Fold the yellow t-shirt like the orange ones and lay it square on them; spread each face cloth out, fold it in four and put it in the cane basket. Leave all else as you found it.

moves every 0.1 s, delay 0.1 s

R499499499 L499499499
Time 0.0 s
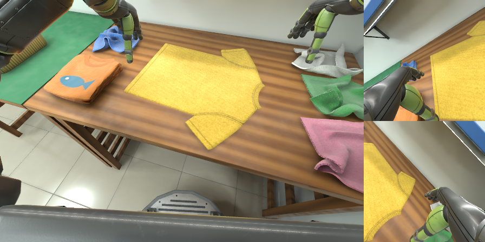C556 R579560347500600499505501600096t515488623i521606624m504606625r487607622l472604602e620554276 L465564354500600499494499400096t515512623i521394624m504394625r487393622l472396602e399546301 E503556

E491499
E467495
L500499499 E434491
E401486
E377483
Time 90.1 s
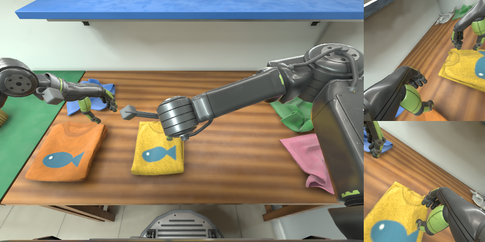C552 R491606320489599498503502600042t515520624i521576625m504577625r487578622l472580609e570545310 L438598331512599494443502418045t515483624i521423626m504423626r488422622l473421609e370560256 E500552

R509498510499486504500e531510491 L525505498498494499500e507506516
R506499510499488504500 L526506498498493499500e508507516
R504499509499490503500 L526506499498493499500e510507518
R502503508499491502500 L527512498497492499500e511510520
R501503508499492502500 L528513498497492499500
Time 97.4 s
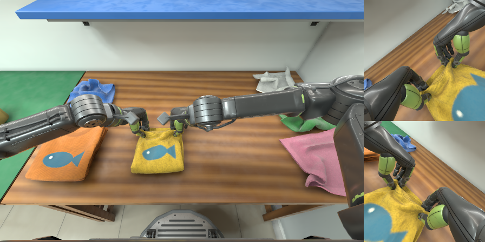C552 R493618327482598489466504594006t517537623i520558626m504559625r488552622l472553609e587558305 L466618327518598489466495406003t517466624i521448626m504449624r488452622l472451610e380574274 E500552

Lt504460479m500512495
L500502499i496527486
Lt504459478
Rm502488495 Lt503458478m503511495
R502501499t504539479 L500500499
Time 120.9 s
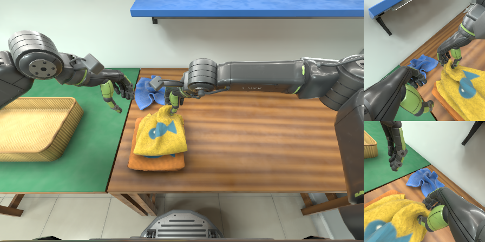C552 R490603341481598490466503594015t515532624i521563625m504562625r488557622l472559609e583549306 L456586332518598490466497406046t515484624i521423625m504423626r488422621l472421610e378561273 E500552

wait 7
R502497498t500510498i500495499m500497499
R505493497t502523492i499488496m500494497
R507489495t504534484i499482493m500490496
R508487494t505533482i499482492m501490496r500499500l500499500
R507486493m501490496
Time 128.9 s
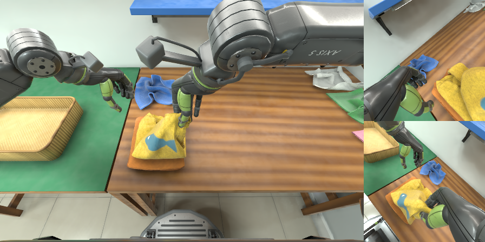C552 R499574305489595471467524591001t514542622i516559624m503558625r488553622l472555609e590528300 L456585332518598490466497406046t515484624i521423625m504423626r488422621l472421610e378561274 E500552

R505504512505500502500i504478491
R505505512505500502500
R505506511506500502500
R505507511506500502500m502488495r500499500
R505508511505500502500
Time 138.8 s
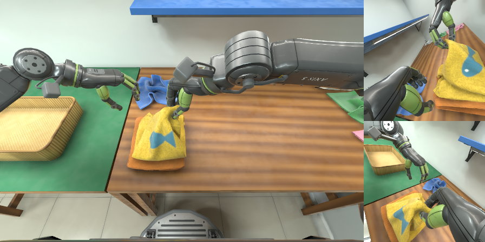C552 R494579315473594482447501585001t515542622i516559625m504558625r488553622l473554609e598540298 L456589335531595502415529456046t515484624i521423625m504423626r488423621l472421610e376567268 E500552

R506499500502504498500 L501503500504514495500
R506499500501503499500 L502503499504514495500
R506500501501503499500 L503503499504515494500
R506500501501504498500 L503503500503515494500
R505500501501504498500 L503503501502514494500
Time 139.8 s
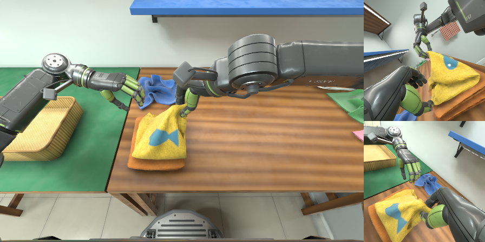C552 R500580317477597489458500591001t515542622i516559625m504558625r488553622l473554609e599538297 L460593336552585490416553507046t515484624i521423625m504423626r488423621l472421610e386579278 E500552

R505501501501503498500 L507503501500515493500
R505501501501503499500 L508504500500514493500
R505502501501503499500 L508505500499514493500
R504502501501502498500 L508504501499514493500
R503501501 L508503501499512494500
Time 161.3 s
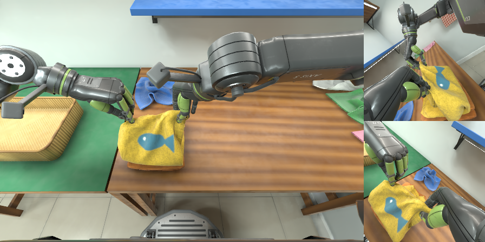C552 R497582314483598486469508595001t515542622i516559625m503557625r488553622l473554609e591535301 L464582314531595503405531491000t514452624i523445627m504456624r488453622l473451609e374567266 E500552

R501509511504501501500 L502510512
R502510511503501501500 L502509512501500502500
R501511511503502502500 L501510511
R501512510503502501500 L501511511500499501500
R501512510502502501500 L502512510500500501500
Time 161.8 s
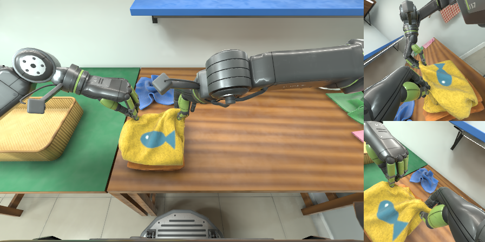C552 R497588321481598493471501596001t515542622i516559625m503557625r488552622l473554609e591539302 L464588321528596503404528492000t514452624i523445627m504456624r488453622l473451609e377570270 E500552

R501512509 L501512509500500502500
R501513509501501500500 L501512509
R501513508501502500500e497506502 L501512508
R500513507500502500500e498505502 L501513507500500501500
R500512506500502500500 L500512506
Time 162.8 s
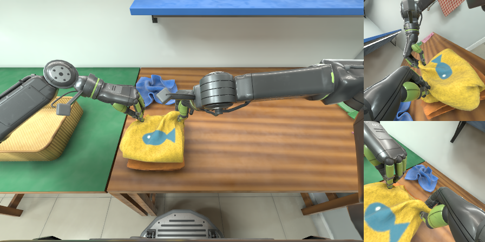C552 R497600329480598495476500597001t515542622i516559625m503557625r488552622l473554609e590546303 L464600329525597502404526491000t514452624i523445627m504456624r488453622l473451609e381575273 E500552

L500499499
hold
L501499499
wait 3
L501498501
R501500500 L502497503500501500500
R501500500500501500500 L503497504
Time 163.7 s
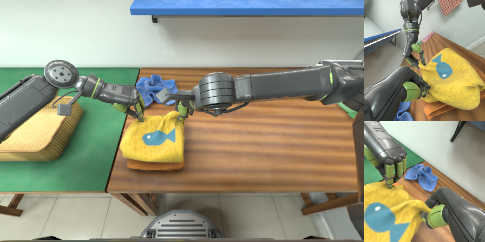C552 R497601329480598495476500597001t515542622i516559625m503557625r488552622l473554609e590546303 L464600329525597503404525491000t514452624i523445627m504456624r488453622l473451609e381575274 E500552

R501501500 L503497505500502500500
R501501500500501501500 L503498506500503500500
R501501500500502501500 L503498506500503499500
L503499506500502500500
R501501499500502500500 L502499506500502500500
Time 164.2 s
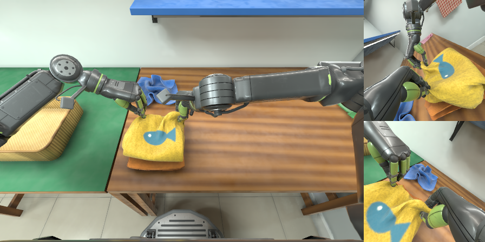C552 R497602329479598495478500598001t515542622i516559625m503557625r488552622l473554609e590547303 L465599332526597501404526495000t514452624i523445627m504456624r488453622l473451609e384576277 E500552

R501501500 L503500506500503500500e506499508
R501501500500502500500 L503501505500504500500e506498508
R501501500 L503502505500503500500
R501501499501501500500 L502502504500502500500
R501501500501501500500 L502502503500502500500
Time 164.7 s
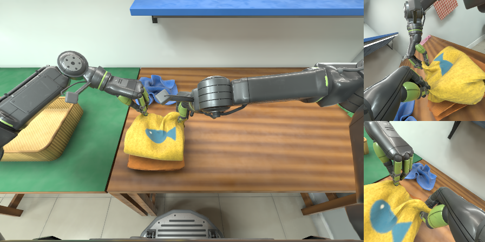C552 R497603330479598496481500598001t515543622i516559625m503557625r488552622l473554609e589547304 L466600336526596499404526501000t514452624i523445627m504456624r488453622l473451609e387576281 E500552

R501500499500501500500 L501501502501502500500
hold
R501499499
L501499499
hold
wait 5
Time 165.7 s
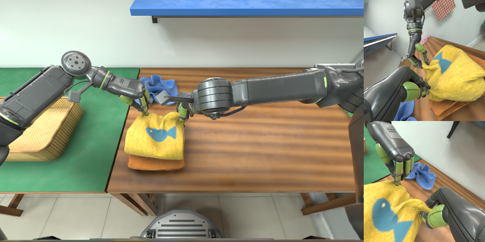C552 R498603330479598496482500598001t515543622i516559625m503557625r488552622l473554609e589548304 L467601337526596499404526503000t514452624i523445627m504456624r488453622l473451609e388577282 E500552

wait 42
L500499498500499501500
L500499496
R500500499 L499500493500498500500
L498500492500497500500
R501500499 L498500493500497500500
R501500499 L499500493500497500500
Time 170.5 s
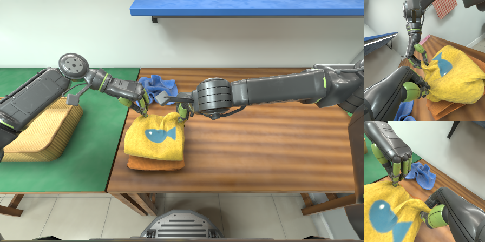C552 R497603330479598496482500598001t515543622i516559625m503557625r488552622l473554609e589548304 L466601335526597500403526500000t514452624i523445627m504456624r488453622l473451609e386576280 E500552

L499500495
L499499496500498500500
hold
hold
hold
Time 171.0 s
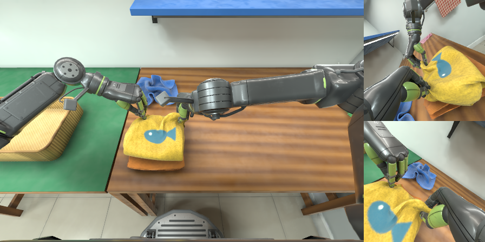C552 R498604330479598496482500598001t515543622i516559625m503557625r488552622l473554609e589548304 L465602333526597501403526496000t514452624i523445627m504456624r488453622l473451609e384576277 E500552

Rt505528485i504480492m502491495r499503500l499503501 Lt506465480i496526488m501505496r500498500l499498500
Rt502503498i504498499m501507500r499513501l497514503 Lt503487493i497507497m500493500r499489501l499493501
Rt500472503i503522501m501524500r499532501l498527502 Lt501514500i498493498m499478503r500483501l499481501
Rt498462502i500528500m501527500r500533499l499529499 Lt502522501i499487499m499477503r500483500l500481500
Rt499462501i500529500m501522500r501523498l502521497 Lt501528501i499487498m500481503r501490499
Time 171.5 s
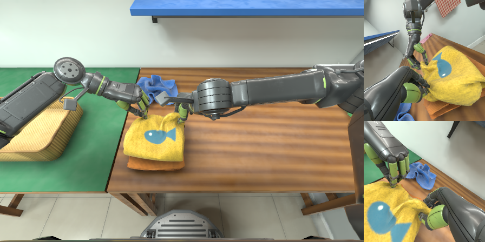C552 R498604330479598496482500598026t516530624i521570626m504572626r486574624l470574612e589548304 L465602333526597501403526496000t515454623i521440626m503445625r487441622l471439610e384576277 E500552

Rt500481499i500514499m500512499r501510498l502511497 Li500491499m501491499r500492499l501493499
Rt500495500i500504500l502506498 Lt500507500i500498499m501497499
Lt500500501i500501500
Rt500501500i500499500
hold
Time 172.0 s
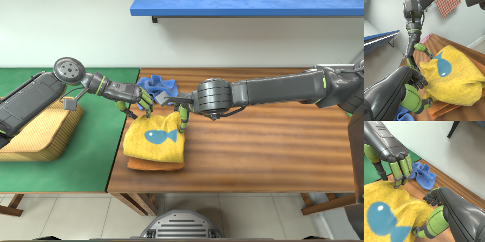C552 R498604330479598496482500598070t515504625i521590626m504590625r487590621l473591608e589548304 L465602333526597501403526496031t515476625i521430625m504431625r487430621l473428609e384576277 E500552

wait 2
R501499500
R501499501
R501499501
R500499501
R500499501
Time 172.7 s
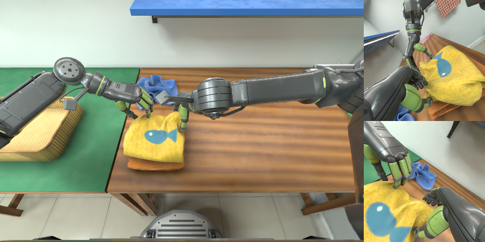C552 R498604330479598496482500598070t515504624i521589625m504590625r487590621l473591608e589548304 L465602333526597501403526496030t515476625i521430625m504431625r487430621l473428609e384576277 E500552

R500499501
R500499502
hold
R500499501
R500499501
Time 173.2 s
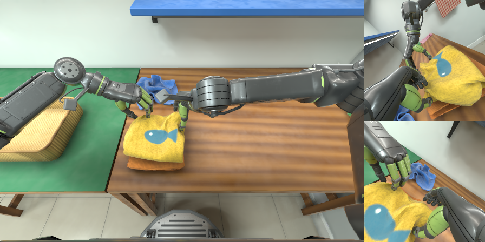C552 R497604332479598496482500598070t515504624i521589625m504590625r487590621l473592608e589548304 L465602333526597501403526496030t515476625i521430625m504431625r487430621l473428609e384576277 E500552

R501499502
R501499502
R500499501
R500499501
hold
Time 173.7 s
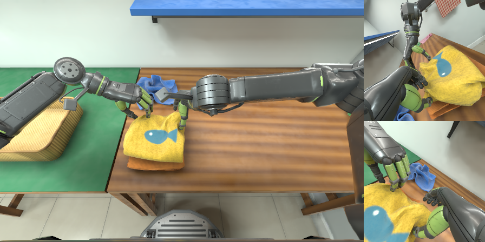C552 R497604333479598496482500598070t515504624i521589625m504590625r487590621l473592608e588548304 L465602333526597501403526496030t515476625i521430625m504431625r487430621l473428609e384576277 E500552

hold
hold
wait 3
R501494500 L499496500
R501488501 L497492501
R502483502500499500500 L494488503
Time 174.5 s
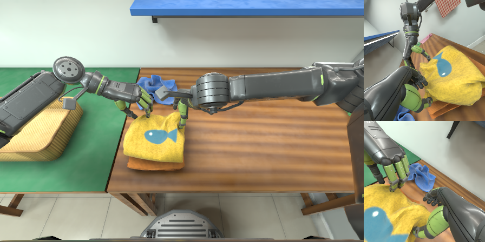C552 R497602333479598496482500598070t515504624i521589625m504590625r487590621l473592608e589548304 L465601333526597501403526496030t515476625i521430625m504431625r487430621l473428609e384576277 E500552

R503480502500498500500 L492485504
R505481503500497500500 L492485505500501501500
R506484503501496499500 L492487505
R506486503502494499500 L492488505500501499500
R507487502502493500500 L492488506
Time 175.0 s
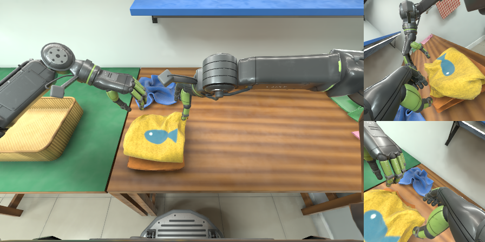C552 R499593335481598496477499597070t515504624i521589625m504590625r487590621l473592608e591543302 L460594336526597500403526497030t515476625i521430625m504431625r487430621l473428609e384573279 E500552

R509488502503491499500 L492488506501501499500
R511489502504489499500 L492489506501502498500
R512489503504487499500 L492490506500501497500
R513490503505486499500 L492491506500501497500
R514492503506485500500 L492491507500502497500
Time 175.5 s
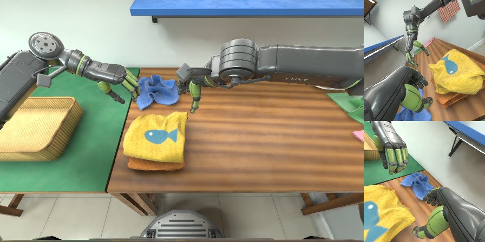C552 R504588337483599498457494590070t515504624i521589625m504590625r487590621l473592608e598541298 L455589340530595500405530499030t515476625i521430625m504431625r487430621l473428609e384572280 E500552

R516493502507484500500 L492492507500503496500
R516495502507485500500 L492493507500502497500
R514497502506486500500 L493495506500501497500
R511498501504488500500 L495496504500501498500
R508499500503492501500 L497498503500501498500
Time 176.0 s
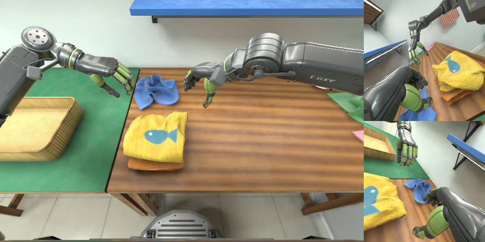C552 R512585339483598505435485574070t515504624i521589625m504590625r487590621l473592608e607543291 L451586344536593499407536502030t515476625i521430625m504431625r487430621l473428609e386572282 E500552

R504499500502496501500
L500499500
hold
hold
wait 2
B496501500
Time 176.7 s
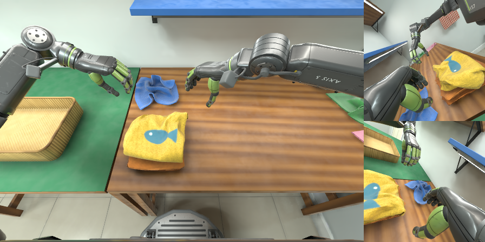C552 R513585339481598506431482570070t515504624i521589625m504590625r487590621l473592608e609544289 L450585345537593499407537503030t515476625i521430625m504431625r487430621l473428609e387572283 E500552

B485505500
B470509500
B457513501
B451515501
B453514501
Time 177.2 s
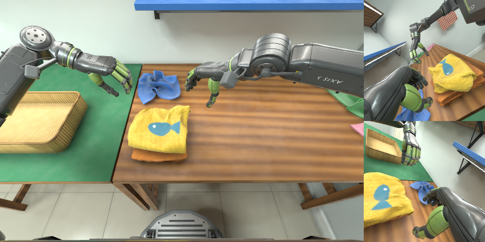C552 R513585338481598506431483570070t515504624i521589625m504590625r487590621l473592608e609544287 L450585343537593498407537503030t515476625i521430625m504431625r487430621l473428609e386572280 E500552

B462511500
B476507500
hold
hold
hold
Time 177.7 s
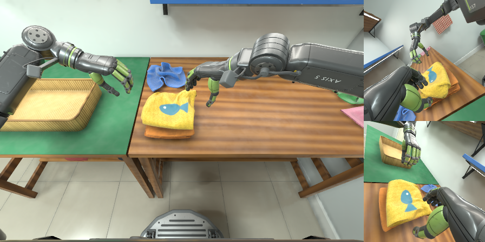C551 R513585340482598507431482570070t515504624i521589625m504590625r487590621l473592608e610544291 L451585346537593499407537503030t515476625i521430625m504431625r487430621l473428609e388572285 E500552

hold
hold
hold
hold
hold
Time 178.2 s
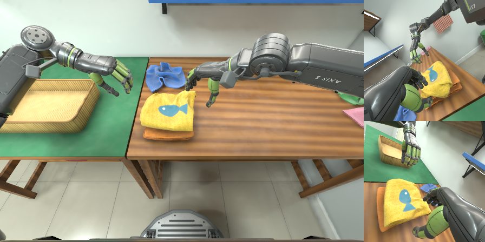C552 R513585339481598506431482570070t515504624i521589625m504590625r487590621l473592608e610544289 L450585344537593499407537503030t515476625i521430625m504431625r487430621l473428609e387572283 E500552

hold
hold
R500499497500501500500t500506500i500495500m500495500r500495500l500494501 L503498497500497501500t500507499i500493500m500492500r500493500l500493500
R499499496499502500500 L505498496499494502500t500514499i500486500m500486500r500487500l501489500
R498499495498504500500i500495500m500495500r500495500 L507499494498490503500t500513500r500488500
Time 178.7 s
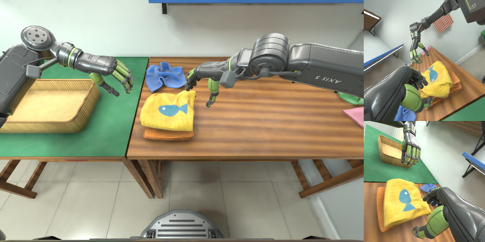C552 R513585339481598506431483570068t515505624i521588625m504589625r487589621l473590608e609544289 L451585344537593499407537502033t515477625i521429625m504429625r487428621l473427609e386572282 E500552

R497499494497505500500t500505500m500499500 L509499494498487503500l500495500
R496499494497505499500t500514499i500493500m500496500 L510499494497486503500l499496500
R496500494497505499500t499500500i500499500m500499500 L511499494497486503500
R497501494498505500500t500496500i500501500 L510499494497486503500
R497501494498505500500 L510499493497487503500
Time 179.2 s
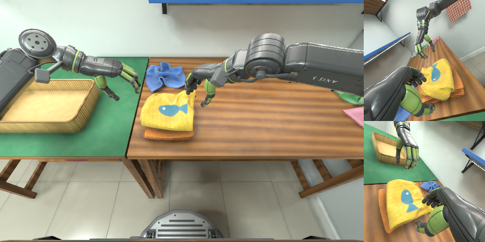C552 R511585337483598503437487577049t515518624i521580625m504583625r488584621l473585609e608543291 L455585342531595502407530478058t515490625i521417625m504417625r487417621l472415609e382571278 E500552

R497501494497505500500 L510499494497487503500
R496500494497505500500t500499500 L510499494496486503500
R496501495497505500500 L510500494496486503500
R496501495498505500500 L510500494496486503500
R497502495498505500500 L510500495496486502500
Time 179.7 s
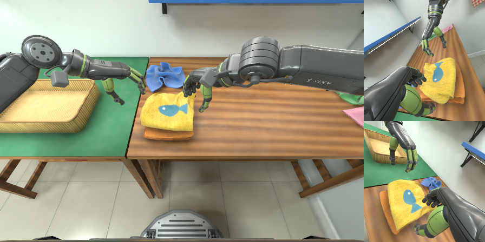C552 R509586334483598499445491583057t515511624i521583625m504583625r488584621l473585609e605542293 L460586339524597503414522453058t515490625i521417625m504417625r487417621l472414609e380568275 E500552

R497501494498504501500 L510499495496486502500
R497501495498504500500 L510500494495486502500
R496502495498505500500 L510500494495486501500e502493505
R496502495497505500500 L510501494495487501500
R496503495497504500500 L510502495496487501500
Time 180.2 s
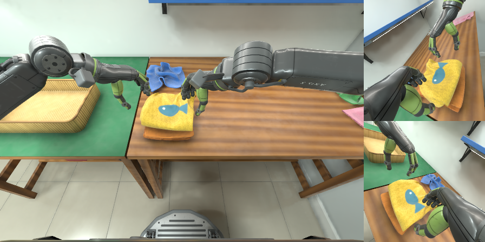C552 R507588332482598497453494588057t515511624i521583625m504583625r488584621l473585609e603542295 L465586337520598500429514431058t515490625i521417625m504417625r487417621l472414609e380565277 E500552

R496503496498504501500 L510504495496486501500
R497504496498505501500 L509505495495486501500
R497505496498505500500 L509506494495486501500
R496505495499504500500 L509507495495486500500
R496505496499503500500 L509507495495488500500
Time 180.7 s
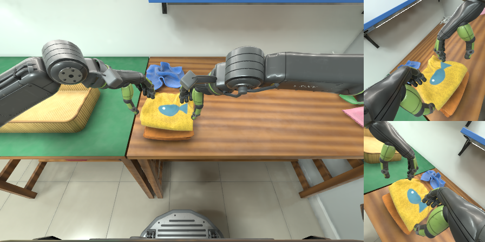C552 R505590330481598494461498592057t515511624i521583625m504583625r488584621l473585609e600542297 L470589334518598496449506414058t515490625i521417625m504417625r487417621l472414609e383565281 E500552

R497504497499503501500 L507506496496490500500
R498503498499503501500 L506504496497492500500
R499502498499502500500 L504503497498494500500
R499501498
hold
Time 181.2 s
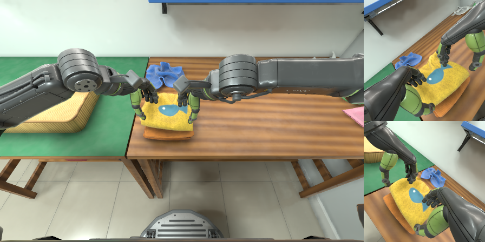C552 R503592328480598493466500594057t515511624i521583625m504583625r488584621l473585609e598543298 L473592332520598493465500406058t515490625i521417625m504417625r487417621l472414609e386566284 E500552

hold
hold
R501500499 L501500499
R500502499 L501503499
R500504499 L500505499
R500505499 L500505499
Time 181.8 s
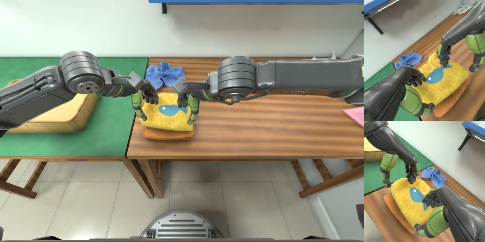C552 R503593328480598493466500594057t515511624i521583625m504583625r488584621l473585609e598544299 L473594332520598493466500406058t515490625i521417625m504417625r487417621l472414609e387566285 E500552

R500505499 L501504499
R500504499 L501504499
R500504499 L501504499
R500505499 L500505499
R500505499 L500505499
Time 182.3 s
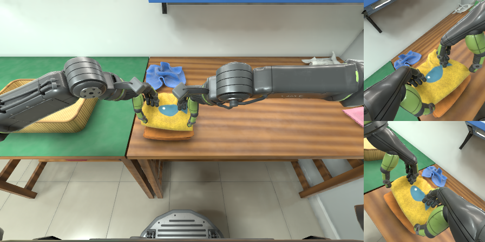C552 R502597328480598493466500594057t515511624i521583625m504583625r488584621l473585609e597546299 L473597332520598493466500406058t515490625i521417625m504417625r487417621l472414609e386568284 E500552

R500505499 L500505499
R500505499 L501505499
R500505499 L501504499
R500504500 L501504499
R499504500 L501505499
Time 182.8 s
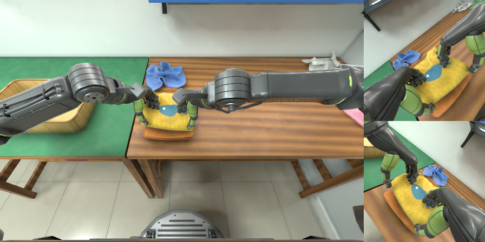C552 R502600328480598493466500594057t515511624i521583625m504583625r488584621l473585609e597547299 L474600332520598493466500406058t515490625i521417625m504417625r487417621l472414609e386569283 E500552

R499505499 L500505499
R500505499 L500504499
R500504499e498500501 L500504499
R500504499e498499501 L501505499
R500505499 L501505500
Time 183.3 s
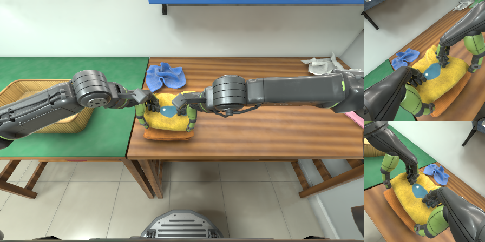C552 R502604328480598493466500594057t515511624i521583625m504583625r488584621l473585609e597550300 L474604332520598493466500406058t515490625i521417625m504417625r487417621l472414609e386572282 E500552

R500506499 L501506499
R500504499 L501504499
R500505499 L500504499
R500505499 L500504499
R500504499m500500501 L500503499
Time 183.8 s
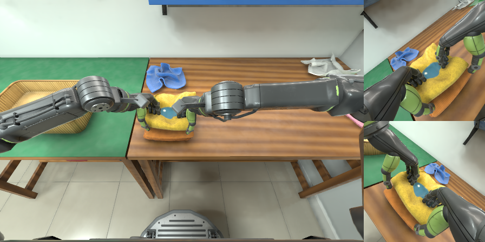C552 R502607328480598493466500594057t515511624i521583625m504583625r488584621l473585609e596551300 L474607332520598493466500406058t515490625i521417625m504417625r487417621l472414609e386573282 E500552

L501502500
R501498499 L500498500r500499500
Rm500501501
hold
Rm500501500 Lm501499500
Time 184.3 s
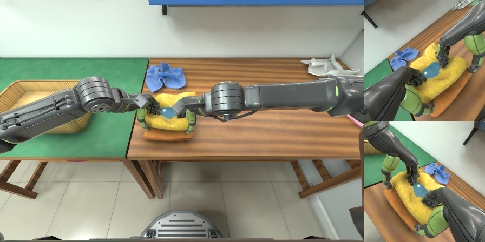C552 R502607328480598493466499594057t515511624i521583625m504583625r488584621l473585609e596552300 L474607332520598493466500406058t515490625i521417625m504417625r487416621l472414609e386573282 E500552

R500500499r500500501 L501499499r500500501
hold
Rt500505500i500495500m500495500r500495500l500495500 Lt500495500i500505500m500505500r500505500l500505500
R500500500 L501499500
Rt500505500i500495500m500495500r500495500l500495500 Li500505500r500505500l500504500
R500500500t500504500i500495500m500495500r500495500l500495500 L501499500t500496500i500505500m500505500r500505500l500505500
Rt500504500i500495500m500495500r500495500l500495500 L501499500t500496500i500505500m500505500r500505500
R500500500t500504500i500495500m500495500r500495500l500495500 L501499501t500496500i500505500m500505500r500505500l500505500
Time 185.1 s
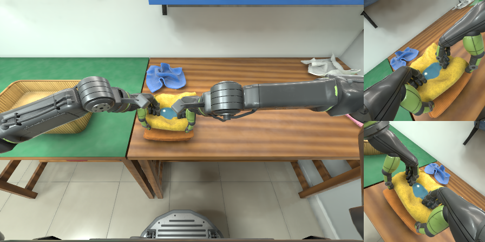C552 R501607329480598493466499594045t515517624i521576626m504577625r488577622l473578609e596552300 L474607333520598493466500406046t515484625i521423625m505423625r487423622l472422609e387573282 E500552

Rt500504500i500495500m500495500r500495500l500495500 Lt500496500i500505500m499505500r500505500l500505500
R500500500t500504500i500495500m500495500r500495500l500495500 Lt500495500i500505500m499505500r500505500l500505500
R500500500t500504500i500494500m500495500r500495500l500495500 L501500500t500495500i500505500m500505500r500505500l500505500
R500500500t500504500i500494500m500495500r500495500l500495500 L501500501t500495500i500505500m500505500r500505500l500505500
R500500500t500504500i500494500m500495500r500495500l500495500 Lt500494500i500505500m500505500r500505500l500505500
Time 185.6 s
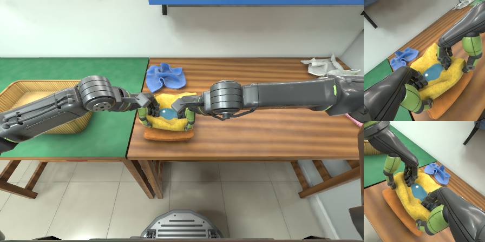C552 R501607330480598493466500594033t515522624i521569626m504571625r488571622l472571609e596552300 L474607333520598493466500406033t515478625i521430625m504430625r487430622l472428609e387573282 E500552

R500500500t500504500i500494500m500495500r500495500l500495500 L501499500t499494500i500505500m500505500r500505500l500505500
R500499500t500504500i500494500m500495500r500495500l500495500 L501499500t499494500i500505500m500505500r500505500l500505500
R500499500t499505500i500494500m500495500r500495500l500495500 L501499501t500494500i500505500m500505500r500506500l500506500
R499500501t499505500i500493500m500495500r500494500l500495500 Lt500494500i500506500m500505500r500506500l500506500
Rt500505500i500493500m500495500r500494500l500495500 L501499500t500493500i500506500m500505500r500506500l501506500
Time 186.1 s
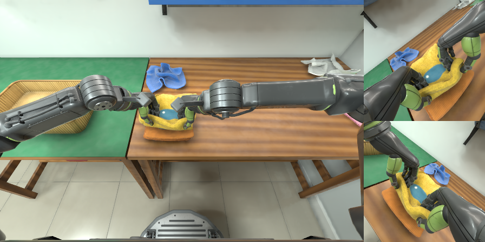C552 R501607330480598493466500594020t515527624i521561626m504564625r488564622l472563609e596552300 L474608334520598493466500406018t515471625i521438626m504437625r487437622l472437609e387573283 E500552

R500500500t500505500i500493499m500495500r500494500l500495500 L501499500t500493499i500506500m500505500r500506500l501506500
R500499500t500506500i500492499m500495500r500494500l500495500 L500499501t500492499i500507500m500506500r500506499l500506500
R500499500t500507500i500492499m500495500r500494500l501495500 L500499501t500492499i500507499m500506499r500506499l500506500
R500500500t500508499i500492498m500494500r500494499l501494500 Lt500494499i500509498m500507499r500506500l500506500
R500500500t500504499m500494500r500494499l500494500 L501500500t500497499i500509498m500507499r500505500l500505500
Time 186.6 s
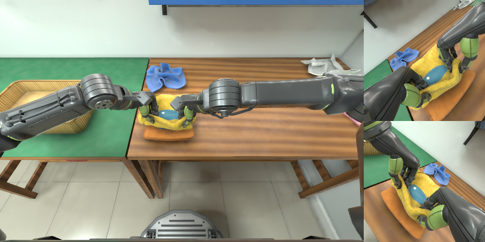C552 R501607331480598493466500594010t515531626i522553626m504557626r488555622l472555609e595552301 L475607335520598493466500406007t515466626i521445627m504443626r487446622l472446610e388573283 E500552

Ri499497499m500494499r500494500 Lm500507499r500506500
Rm500493499r500495500 Li499502499m501508499
Rm500493499 Lt500485496i499506498m501504498
Rt500512497i499495498m500498498 Lt502469489i498514494m501507495
Rt502528490i499486494m500494496 Lt505456479i497522490m501511493
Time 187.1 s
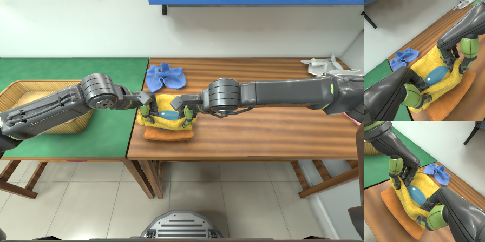C552 R501607331480598493466500594007t515529626i521552626m504551626r487548622l472549609e595552301 L475607335520598493466500406006t515469626i521448626m504448627r487452622l472451610e388573283 E500552

Rt504542481i498478490m501491494 Lt506453474i497525487m501513492
Rt506546476i497475487m501488493
Lt505455475
Ri497474487
Rt506545476
